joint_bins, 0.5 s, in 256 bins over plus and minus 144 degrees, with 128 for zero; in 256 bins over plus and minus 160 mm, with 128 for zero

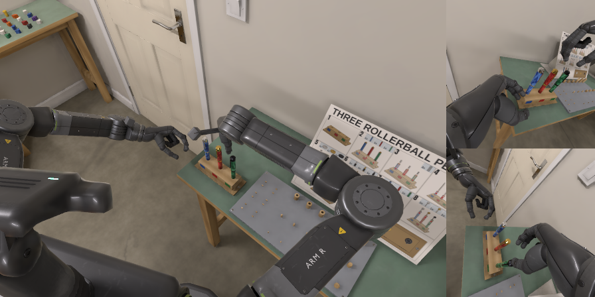R joints 109 39 -97 106 75 -61 46, 524 -85 191, 0 0 -100, 89 45 -1, 29, tips 15 25 125, 23 69 126, 6 69 125, -10 39 63, -21 39 57. L joints 108 35 -143 82 35 34 121, 535 91 82, -34 -75 -57, -91 42 -1, 29, tips 15 -25 125, 24 -69 126, 6 -69 126, -10 -40 66, -21 -39 59. Torso joints 244. Base. Camera 17 -259 868, 57 21 -79, 29 -96 -5

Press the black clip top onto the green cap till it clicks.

125 116 128 116 129 132 123 80 128 128 128 128 128 128 128 128 128 128 129 130 128 128 130 128 128 128 128 128 128 128 80 128 128 128 128 128 128 128 128 128 128 128 128 128 128 128 129 128 128 128
